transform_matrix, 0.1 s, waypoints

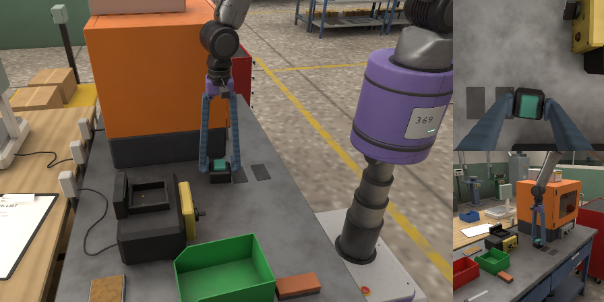R 85 -696 58, -4 0 -100, -12 -99 0, 73. Camera 975 -858 700, -82 17 -55, 20 98 0
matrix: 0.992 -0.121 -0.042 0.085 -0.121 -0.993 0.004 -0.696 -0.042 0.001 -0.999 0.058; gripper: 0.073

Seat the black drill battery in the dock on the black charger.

matrix: 0.991 -0.128 -0.035 0.085 -0.128 -0.992 0.007 -0.696 -0.036 -0.003 -0.999 0.057; gripper: 0.033
